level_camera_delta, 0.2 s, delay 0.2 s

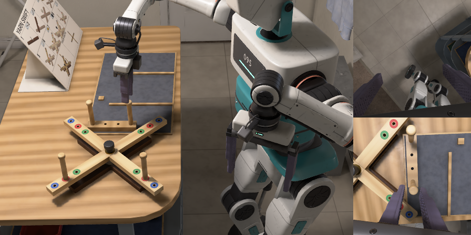R -195 1132 1451, -8 100 1, 21 0 98, 32. L 165 966 920, 0 100 0, -89 0 46, 128. Base. Camera 1287, -2 65 76, 100 3 0

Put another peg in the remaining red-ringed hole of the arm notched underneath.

R501504503500500500500 L500500500 B500500500
